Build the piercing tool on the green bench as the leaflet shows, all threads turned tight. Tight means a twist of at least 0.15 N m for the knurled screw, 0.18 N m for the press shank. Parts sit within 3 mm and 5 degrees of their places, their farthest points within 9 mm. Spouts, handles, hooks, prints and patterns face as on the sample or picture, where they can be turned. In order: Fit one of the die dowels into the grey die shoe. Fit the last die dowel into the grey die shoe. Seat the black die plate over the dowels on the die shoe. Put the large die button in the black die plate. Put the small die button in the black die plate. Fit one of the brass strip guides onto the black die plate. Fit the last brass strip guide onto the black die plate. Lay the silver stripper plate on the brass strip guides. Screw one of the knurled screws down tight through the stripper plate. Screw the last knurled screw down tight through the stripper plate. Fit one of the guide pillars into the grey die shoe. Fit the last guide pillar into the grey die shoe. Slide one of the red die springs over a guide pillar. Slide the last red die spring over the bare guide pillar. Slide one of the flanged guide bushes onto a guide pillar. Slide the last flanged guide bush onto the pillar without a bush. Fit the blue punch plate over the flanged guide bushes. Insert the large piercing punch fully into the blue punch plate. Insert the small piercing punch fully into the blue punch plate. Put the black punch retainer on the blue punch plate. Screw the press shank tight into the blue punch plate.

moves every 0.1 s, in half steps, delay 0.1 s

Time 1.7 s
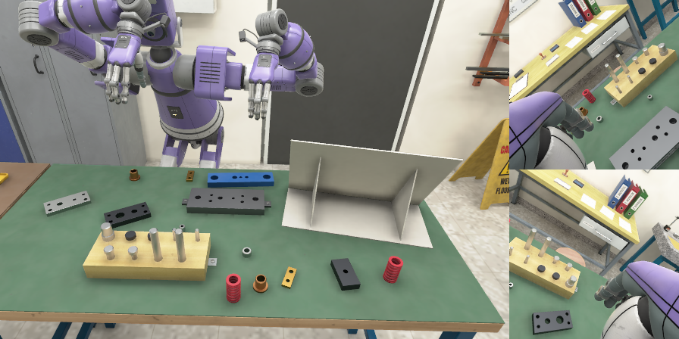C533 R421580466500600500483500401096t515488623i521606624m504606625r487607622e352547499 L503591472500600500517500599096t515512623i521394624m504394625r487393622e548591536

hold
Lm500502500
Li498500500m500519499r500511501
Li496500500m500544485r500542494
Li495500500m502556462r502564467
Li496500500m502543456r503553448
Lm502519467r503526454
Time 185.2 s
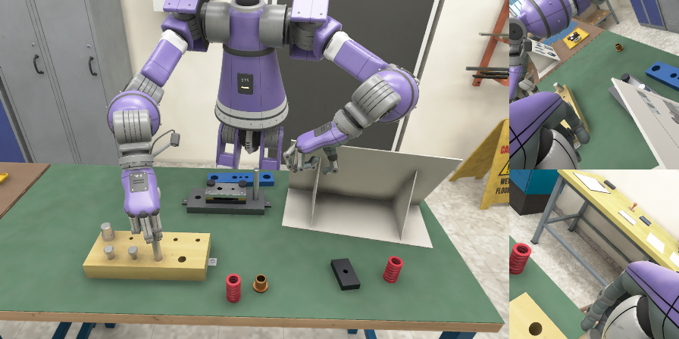C533 R451625382500600500526500404013t515531625i524558625m507559625r490540566e423587476 L535607414500600500600500492035t515487610i515419611m507456575r490459566e594573470

Ri500495500
Rt500506498i500499499m500498499r500500499
Rt501512497i499498498m499496498r500500497
Rt501511497
R500496500t501511497i499495498m499496498r500500497
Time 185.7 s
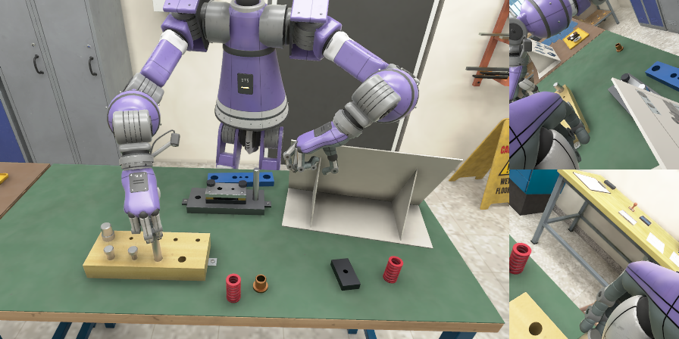C533 R451625382500600500526500404010t515533624i524557625m506559625r490540564e423587476 L535607414500600500600500492035t515487610i515419611m507456575r490459566e594573470

R500480500t501511497i499494498m500495498r500500497
R500460500r500500497
R500450500t501513496i498493497m500494497r500500497
R500448504t502514495i498492497m500493497r500500497
R506452524500494500500t502516495m500492497
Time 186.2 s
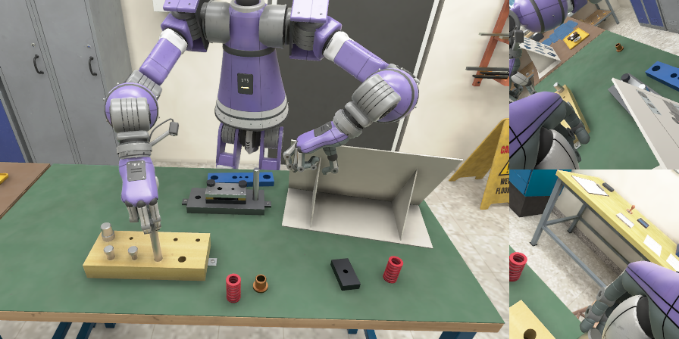C533 R451616382500600500526500404009t515534624i524557625m506558625r490540560e422584475 L535607414500600500600500492035t515487610i515419611m507456575r490459566e594573470

R510456551500486500500r500501497
R514472580502480499500
R518482601502476499500
R522492608502476499500i498491497r500501499
R523498610502476499500
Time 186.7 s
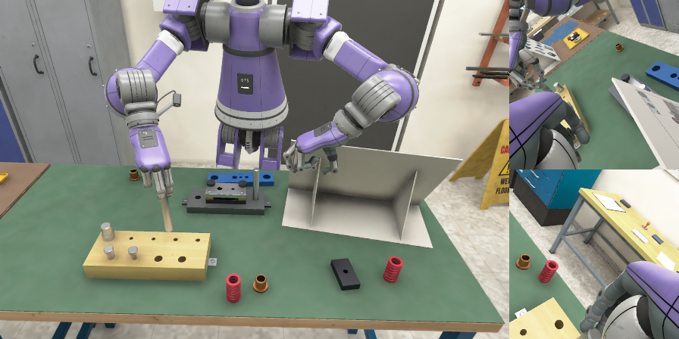C533 R455609403500600499543500410008t515534624i524557625m507558625r490542557e411591484 L535607414500600500600500491035t515487610i515419611m507456575r490459566e594573470

R524504612502474499500
R521506611502474499500
R521512611502474499500
R521518606502476499500
R519524594503478501500
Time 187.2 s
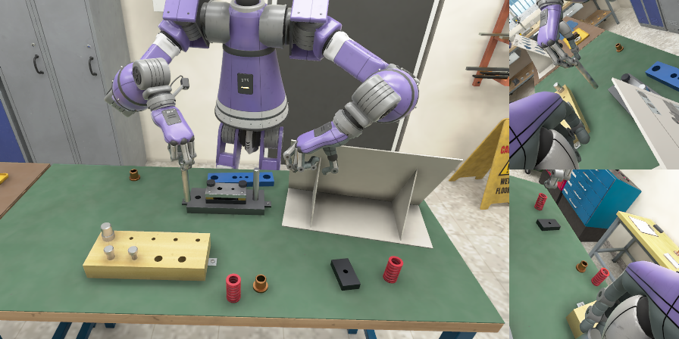C533 R460612432500600499562499422008t515534624i524556625m507558625r490542556e402599500 L535607414500600500600500492035t515487610i515419611m507456575r490459566e594573470

R515528578503480501500
R510532551502486499500
R507534528502490499500
R504522512
hold
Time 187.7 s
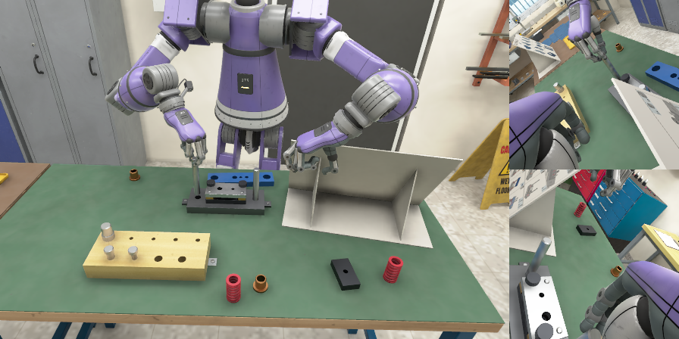C533 R463619445500600500571500429008t515534624i524556625m507558625r490542556e398602509 L535607414500600500600500492035t515487610i515419611m507456575r490459566e594573470

hold
R501502502497500499500
R501506502494500501500
R501508502
R500508500
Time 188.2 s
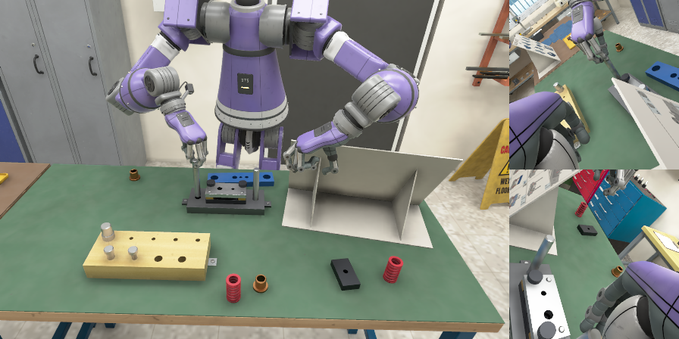C533 R463620445499600497571499429008t515534624i524556625m507558625r490542556e398603510 L535607414500600500600500492035t515487610i515419611m507456575r490459566e594573470

R500510500
R500512500
R500512500
R498516501
R498516501
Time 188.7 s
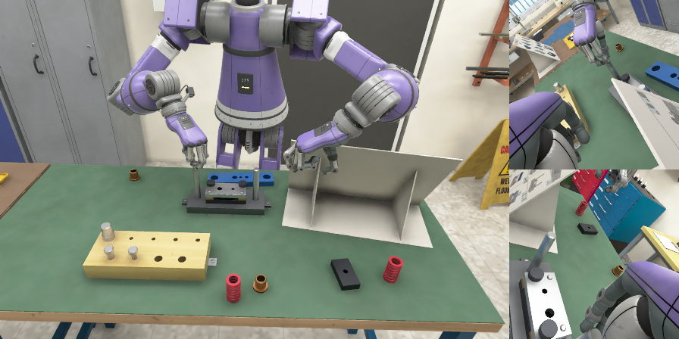C533 R463622445499600497571498429008t515534624i524556625m507558625r490542556e398603512 L535607414500600500600500492035t515487610i515419611m507456575r490459566e594573470

hold
hold
R499508503t500508498i499496498m499496498
R499504503t500500501i500500501m500499500
R500502500t500499500i500501500m500501500
R499498498t500499500i500502500m501502500
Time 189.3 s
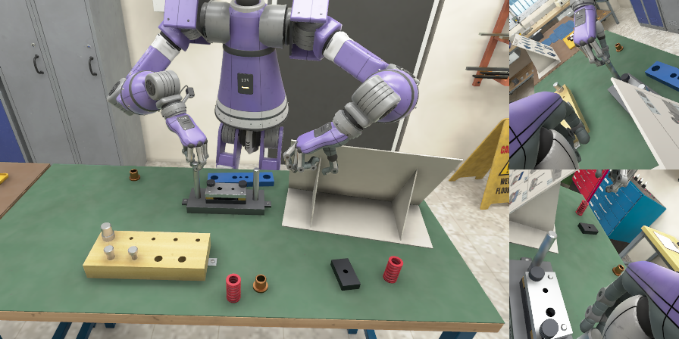C533 R463622445499600497571498429011t515532625i524557626m507559625r490542556e398603511 L535607414500600500600500491035t515487610i515419611m507456575r490459566e594573470

R499490498504500498500t500499499i500502499m500503500
R500480500505500497500t500498500i500503500m500503500
R505478511499500494500t500492499i500511500m500508500r500499504
R513486520490500489500t500493500i500510500r500499505
R515504526486500485500t500496500i500507500m500506500r500498506
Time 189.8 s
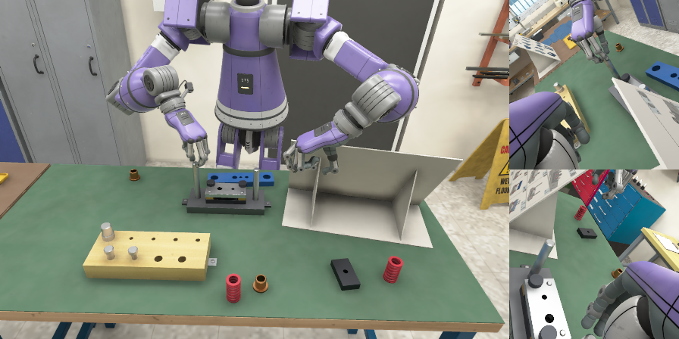C533 R465619446504600496571494429026t515526624i524567625m507566625r490541559e397603512 L535607414500600500600500492035t515487610i515419611m507456575r490459566e594573470

R515520524486500485500r500499506
R511530517486500485500
R506534508486500487500r500500503
R502524504491500491500
hold
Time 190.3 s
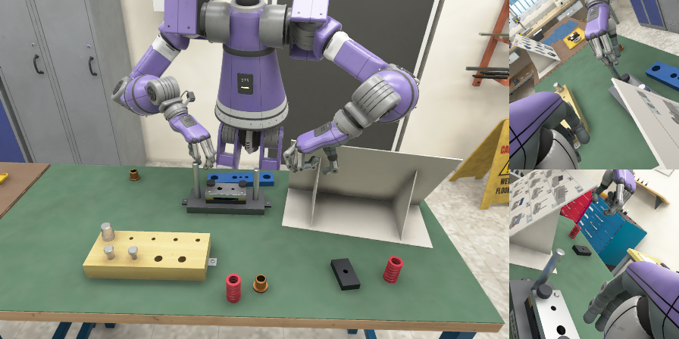C533 R467625450516597484569478431028t515525624i524569625m507569625r490540566e396607526 L535607414500600500600500492035t515487610i515419611m507456575r490459566e594573470

hold
hold
R500508500
R500516500
R500518500
R500514500
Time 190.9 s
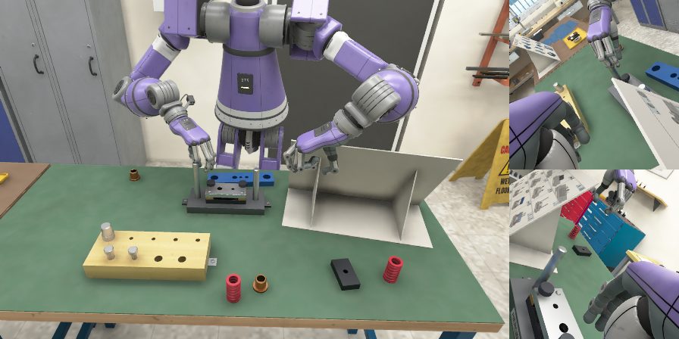C533 R467627450516597484569477431028t515525624i524569625m507569625r490540566e396607527 L535607414500600500600500492035t515487610i515419611m507456575r490459566e594573470

R500510500
R500510500
R500518500r500500501
R499526503
R499532503r500500503
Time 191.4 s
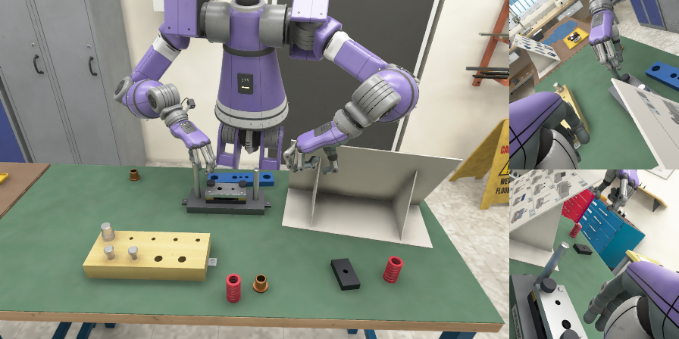C533 R468629449516597483569476431028t515525624i524569625m507569625r490540563e397608529 L535607414500600500600500492035t515487610i515419611m507456575r490459566e594573470

R499538503
R499544503
R497544504r500500504
R497536504
Rr500499506
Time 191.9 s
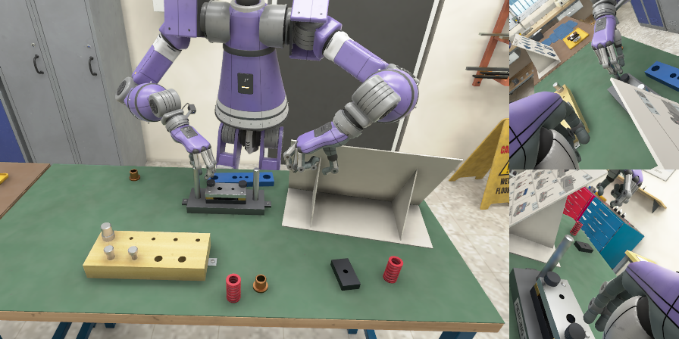C533 R468632449516597481569475432028t515525624i524569625m507569625r490541563e397608530 L535607414500600500600500492035t515487610i515419611m507456575r490459566e594573470

hold
Rr500498507
R499528503t500497500i500503500m500503500 L499494498t500502504i500498504
R499514503t500492500i500508500m500508500r500499506 L498476501t500506511i499492513
R499496503t500488500i500512500m500512500r500499507 L497456508t500510514i500493513
R499480503 L495442525
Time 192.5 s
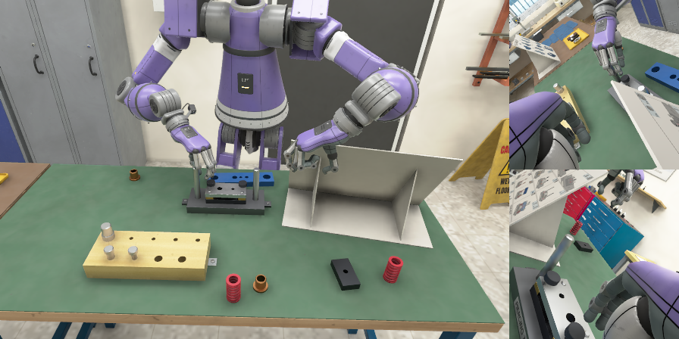C533 R467632450515597482569477431038t515521624i524574626m507574625r490540565e397608529 L534604415500600500600500492042t515491617i515413621m507456575r490459566e594572470

R500468500r500500504 L492438547t501505505i500497503
R500458500r500501498 L486446570i500497501
R498454496503502501500r500501496 L483456585
R487460480506508504500 L480472593t499501500
R473468460513514507500 L480482598
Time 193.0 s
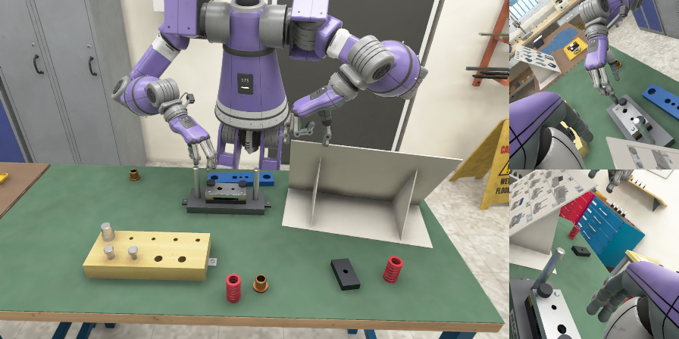C533 R467623449515598485568479430053t515513624i524581625m507581625r490540567e396606523 L531590431501600499600499492051t516498625i515408626m507456575r490459566e602567477

R460482444516520510500 L481494599
R453494434515522512500 L481502595e535472547
R454502436514522511500 L483510585
R461504446512518510500 L487516567
R469508457509514509500 L491524548
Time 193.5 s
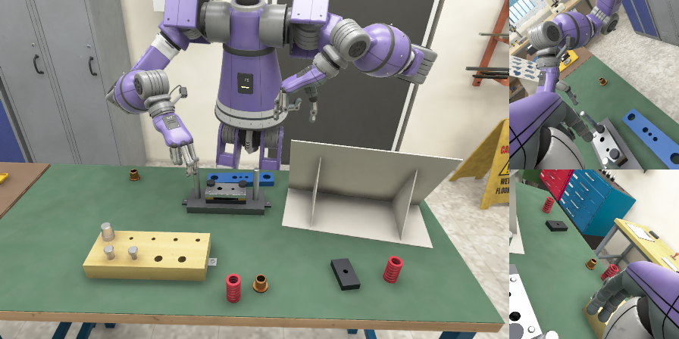C533 R455620434505600496555494417053t515513624i524581625m507581625r490540566e398601509 L526589456501600500600499492052t515499625i515408626m507456575r490459566e611561488

R476506467506510508500 L493524530
R486504482503506505500 L497516515
L500506504
hold
hold
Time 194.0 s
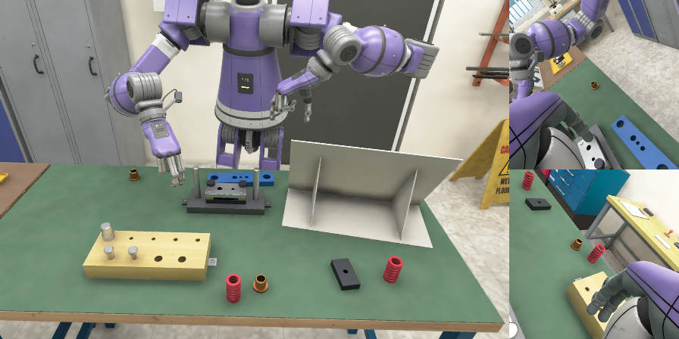C533 R451620429500600500550500414053t515513624i524581625m507581625r490540566e399600506 L525593462500600500600500492052t515499625i515408626m507456575r490459566e612560491

hold
hold
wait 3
B502502503
B508507512
L501500497 B516515525
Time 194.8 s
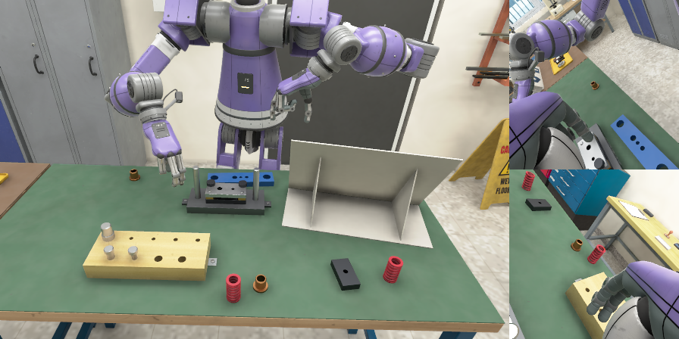C533 R453620428500600500551500414053t515513624i524581625m507581625r490540566e400600503 L527593461500600500600500493052t515499625i515408626m507456575r490459566e614560491

B523523537
B529529547
B532532553
B534534556
B534535556
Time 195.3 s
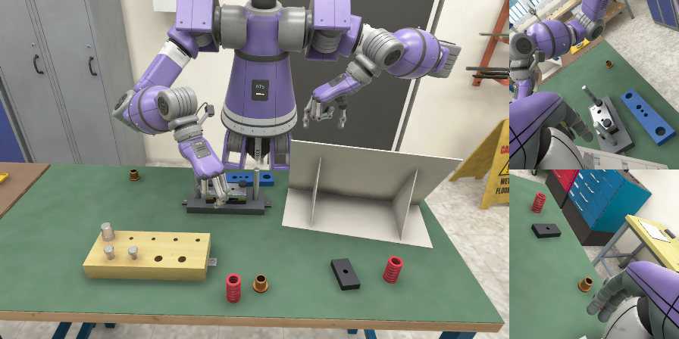C533 R486621404500600500565500424053t515513624i524581625m507581625r490540566e421600470 L553593450500600500599500510052t515499625i515408626m507456575r490459566e633560495

B532533554
B528528546
B522521536
B514514523
B505506510
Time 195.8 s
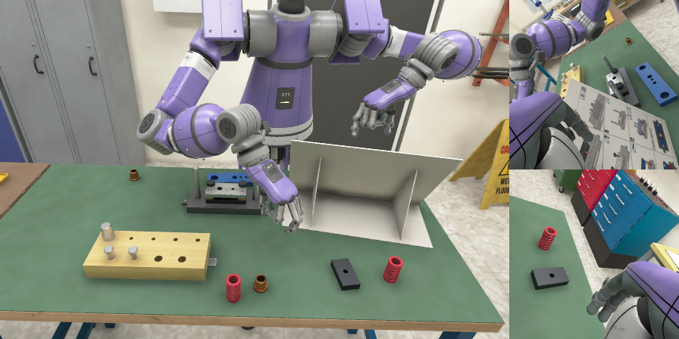C533 R519621389499600500577501436053t515513624i524581625m507581625r490540566e444600444 L578593444500600500597500526052t515499625i515408626m507456575r490459566e649560502

hold
hold
hold
hold
hold
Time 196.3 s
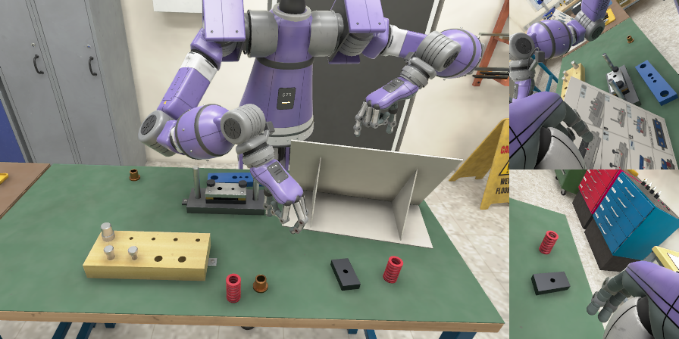C533 R519621389500600500576500436053t515513624i524581625m507581625r490540566e444600444 L578593445500600500597500526052t515499625i515408626m507456575r490459566e649560502

hold
hold
hold
L500500500
R502500500 L500498500
R520500497500496500500 L492482499
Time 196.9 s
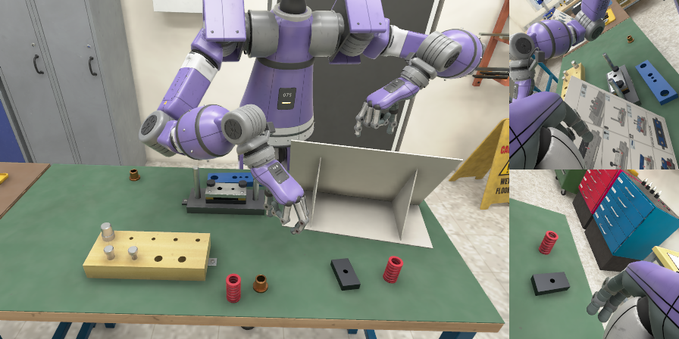C533 R519621389500600500576500436053t515513624i524581625m507581625r490540566e444600444 L578593445500600500597500526052t515499625i515408626m507456575r490459566e650560502

R542500495500492500500 L481464496
R563500492500488500500 L467452492
R577502490500486500500 L452448490
R590504490500484500500 L446450489
R597504489500482500500 L446456491
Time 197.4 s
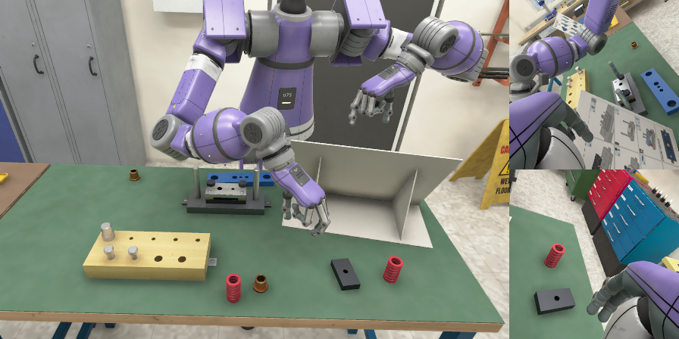C533 R536621387499600500583501444053t515513624i524581625m507581625r490540566e458600437 L568581443500600500597500526052t515499625i515408626m507456575r490459566e646564486

R601506489500480500500 L455468492
R603508489500480498500 L465476492
R603510489500482498500 L479486497
R601514489498482498500
R597518489498482498500
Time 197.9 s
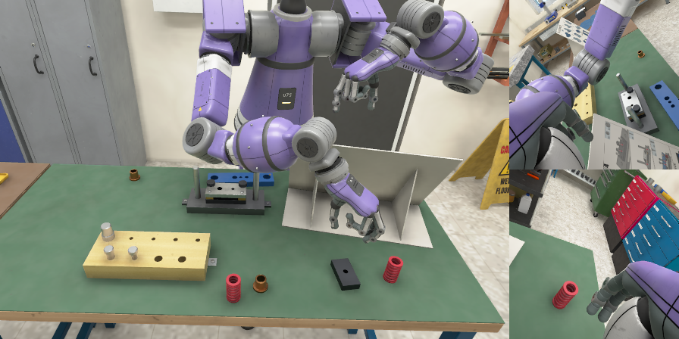C533 R560623384499600501591501458053t515513624i524581625m507581625r490540566e481596430 L561576442501600500597499526052t515499625i515408626m507456575r490459566e641564475

R595524490500482498500 L500500500
R582530491500484500500
R560536494498486500500e552470493
R538538495498490498500e527474490
R516534496500494498500e509486493
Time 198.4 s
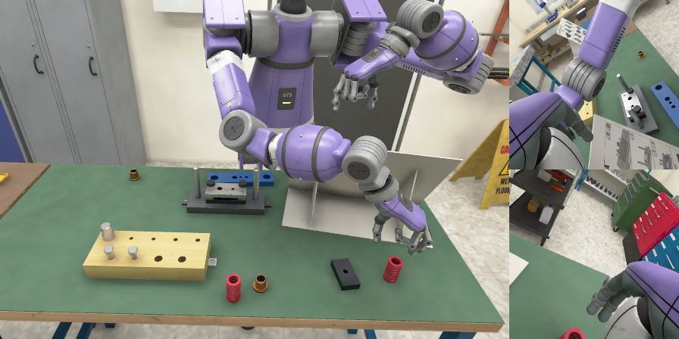C533 R582631382499600500596501473053t515513624i524581625m507581625r490540566e498588428 L561576442500600500597500526052t515499625i515408626m507456575r490459566e641564475

R504524497e502496498
hold
hold
hold
R500514500t500503500i500498500m500498500e498498498
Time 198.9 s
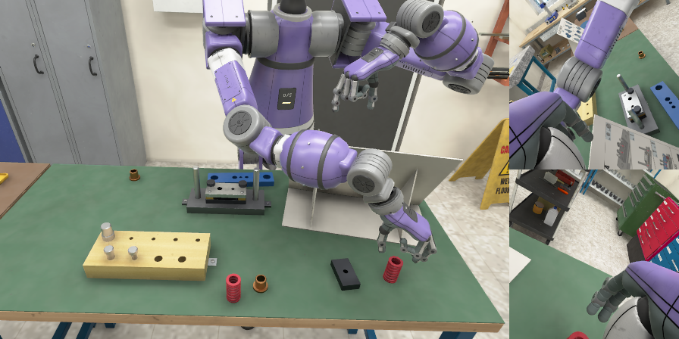C533 R583634382500600500597500474053t515513624i524581625m507581625r490540566e499588428 L561576442500600500597500526052t515499625i515408626m507456575r490459566e641564475

R502526500t500505500i500495500m500495500e498496498
R502528500t500505500e500498498
R500526500t500505500i500495500m500495500
R498522500t500504500i500495500m500495500e500498500
R500514500t500504500i500495500m500495500e500494498
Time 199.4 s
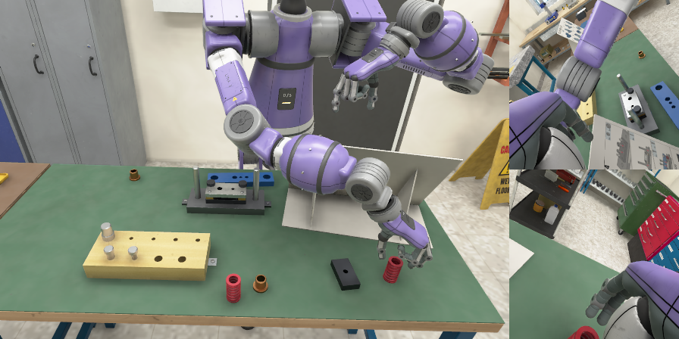C533 R583641382500600500597500474042t515518624i524575626m507575625r490540566e499587428 L561576442500600500597500526052t515499625i515408626m507456575r490459566e641564475

R500506500t500504500i500495500m500495500
Rt500504500i500494500m500496500
Rt500504500i500494500m500496500
Rt500504500i500494500m500496500
Rt500505500i500494500m500496500
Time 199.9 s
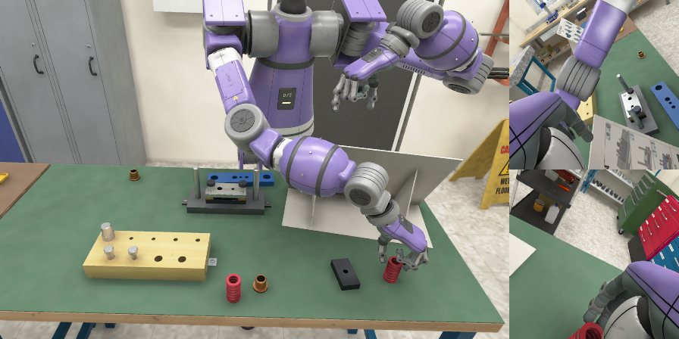C533 R583642382500600500597500474029t515524625i524567626m507569625r490540566e499587427 L561576442500600500597500526052t515499625i515408626m507456575r490459566e641564475

Rt500505500i500494500m500495500
Rt500502499i499498499m500499499
Rt500507498i499497499m499498499r500500498
Rt501512497i499496498m499497498r500500497
Rt501513497i499494498m500496499
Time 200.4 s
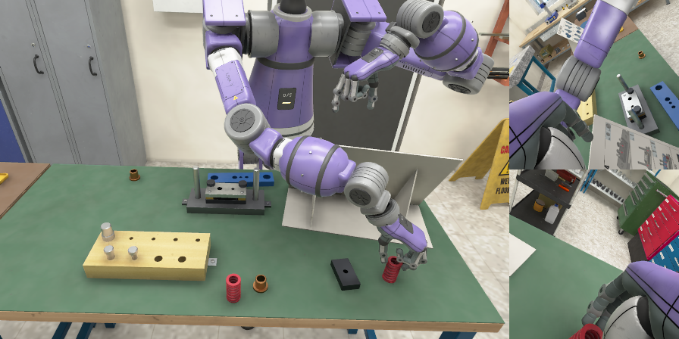C533 R583642382500600500597500474025t515526624i524564626m506566625r490540565e499587427 L561576442500600500597500526052t515499625i515408626m507456575r490459566e641564475

Ri499493498m500495498r500500497
Rr500500497
hold
R500496500r500500497
R498478500500494500500
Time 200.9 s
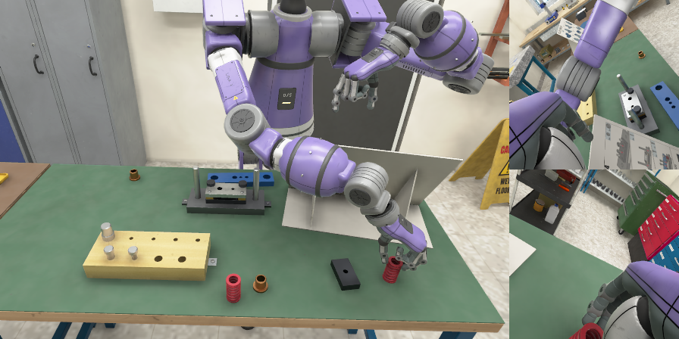C533 R583642382500600500597500474024t515526624i524564625m506566625r490540561e499587427 L561576442500600500597500526052t515499625i515408626m507456575r490459566e641564475

R492456499500486500500
R476440499500478500500m500495499r500501497
R456436502500470500500
R434436503500466500500
R420440506500462500500r500501499
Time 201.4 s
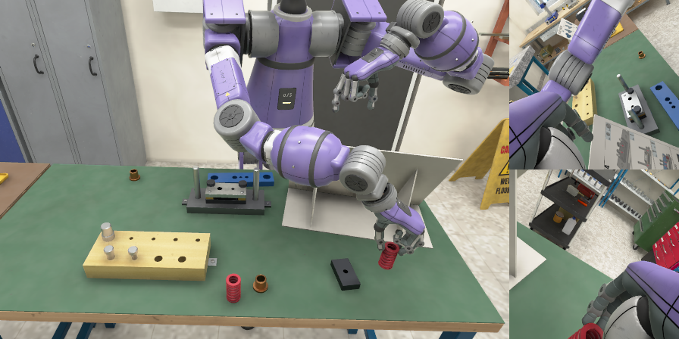C533 R574627382500600500600500496024t515526624i524564625m506566625r490541557e490583423 L561576442500600500597500526052t515499625i515408626m507456575r490459566e641564475

R409446512502460500500
R406450518502460500500
R402454525502464500500e423486494
R401456529502466502500
R402458535502468502500
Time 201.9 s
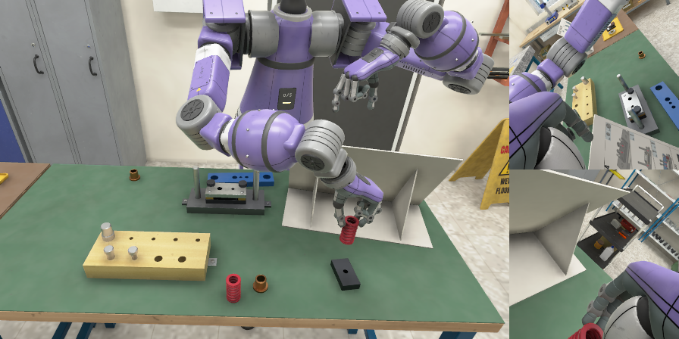C533 R549614388500600499596500530024t515526624i524564625m506566625r490542556e470580421 L560576442500600500597500526052t515499625i515408626m507456575r490459566e641564475

R405460543502470500500
R406460551500472500500
R410462556502474502500
R414464566502476502500
R419466571502478502500
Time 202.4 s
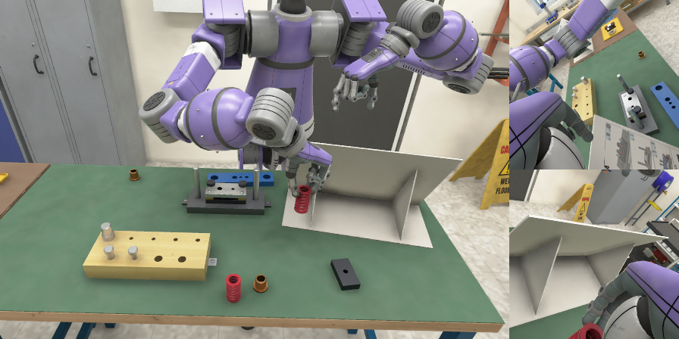C533 R525604401501600499585500552024t515526624i524564625m506566625r490542556e449578426 L561576442500600500597500526052t515499625i515408626m507456575r490459566e641564475

R427470578502482502500e427488532
R431472588502484502500e426486536
R442476594502486502500e432488539
R452484599502486500500
R463494606502488500500
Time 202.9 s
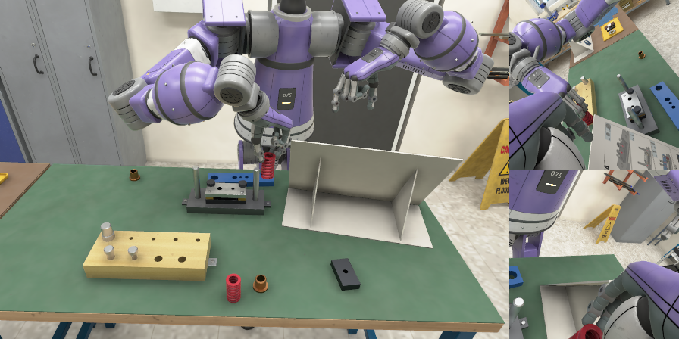C533 R508597424500600498576501564023t515526624i524564625m506566625r490542556e431575436 L560576442500600500597500526052t515499625i515408626m507456575r490459566e641564475

R474510606504488501500
R485530587504490501500
R494546563502492500500
R499550536
R500544516502498500500
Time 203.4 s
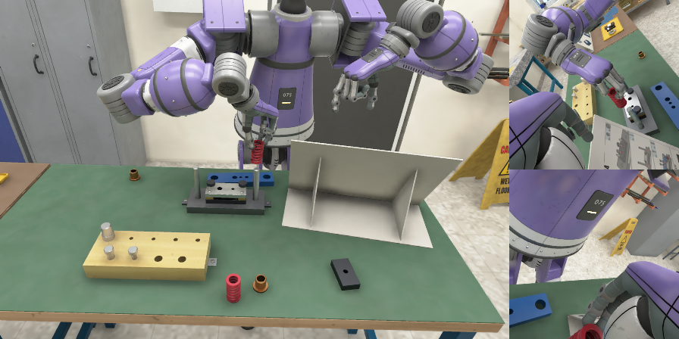C533 R504605444500600499571500570023t515526624i524564625m506566625r490542556e423578445 L561576442500600500597500526052t515499625i515408626m507456575r490459566e641564475

R501526504
R500510500
hold
hold
R498500500499500496500
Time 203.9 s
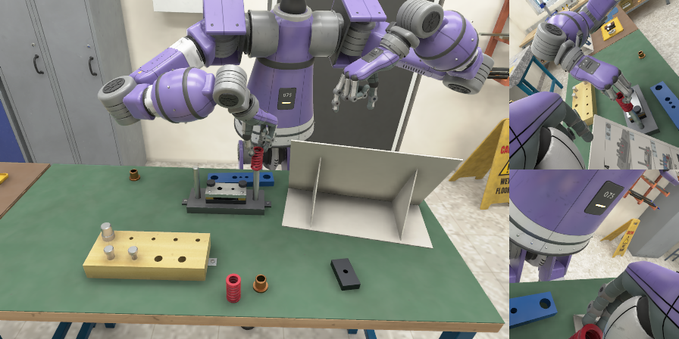C533 R504609445500600500571500571023t515526624i524564625m506566625r490542556e422579446 L561576442500600500597500526052t515499625i515408626m507456575r490459566e641564475

R498504500499500494500
R498508502
R500512502500500498500
R500518500
R500524500
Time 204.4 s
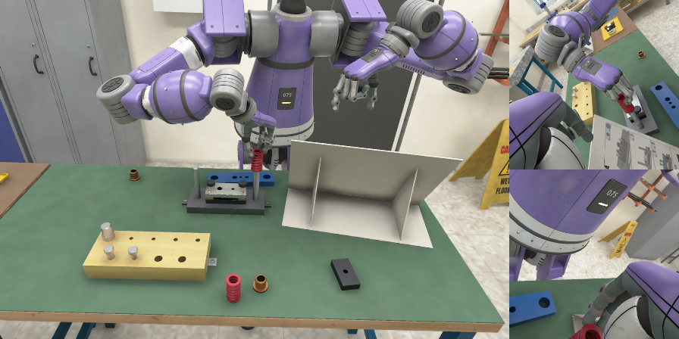C533 R504612445503600500571498571023t515526624i524564625m506566625r490542556e421580449 L561576442500600500597500526052t515499625i515408626m507456575r490459566e641564475

R500538500
R500550500
R500562500
R500566500
R500564500
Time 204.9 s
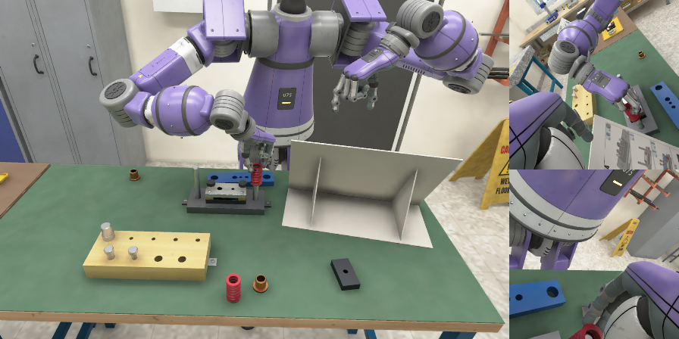C533 R504626445503600500571498571023t515526624i524564625m506566625r490542556e421585452 L560576442500600500597500526052t515499625i515408626m507456575r490459566e641564475

R500554500
R500540500
R500526500
R500516500
R500510500
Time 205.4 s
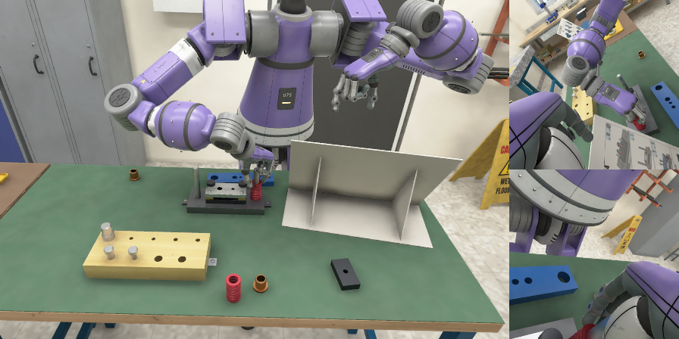C533 R504636445503600500571498571023t515526624i524564625m506566625r490542556e421588455 L561576442500600500597500526052t515499625i515408626m507456575r490459566e641564475

R500504500
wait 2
R500490500
R500480500
R500474500
R500472500
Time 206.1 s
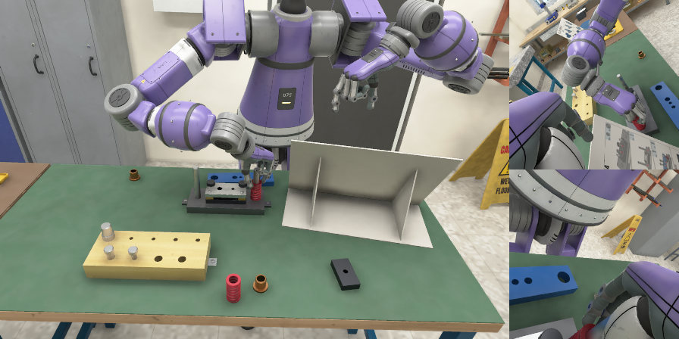C533 R504634445503600500571498571023t515526624i524564625m506566625r490542556e421587454 L560576442500600500597500526052t515499625i515408626m507456575r490459566e641564475

R500472500
R500474500
R500474500
R500474500
R500474500m500494497r500501499
